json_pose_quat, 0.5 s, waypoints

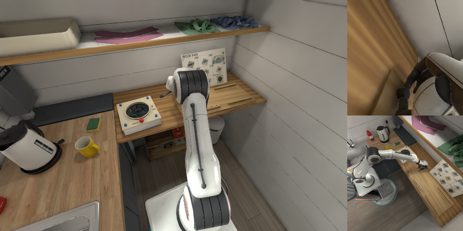R 791 -274 17, -4 -44 -90, 99 -16 4, 10, tips 25 43 154, 26 87 156, 9 61 101, -14 57 91, -30 56 82. Camera 16 124 725, 63 -27 -73, -40 -92 0
{"arm": {"position": [0.791, -0.274, 0.017], "rotation": [0.161, 0.746, 0.626, -0.162], "gripper": 0.010, "thumb": [0.025, 0.043, 0.154], "index": [0.026, 0.087, 0.156], "middle": [0.009, 0.061, 0.101], "ring": [-0.014, 0.057, 0.091], "little": [-0.030, 0.056, 0.082]}}

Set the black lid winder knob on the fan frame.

{"arm": {"position": [0.777, -0.225, 0.082], "rotation": [0.167, 0.726, 0.648, -0.156], "gripper": 0.000, "thumb": [0.025, 0.051, 0.151], "index": [0.026, 0.079, 0.153], "middle": [0.009, 0.061, 0.093], "ring": [-0.014, 0.058, 0.083], "little": [-0.030, 0.058, 0.075]}}
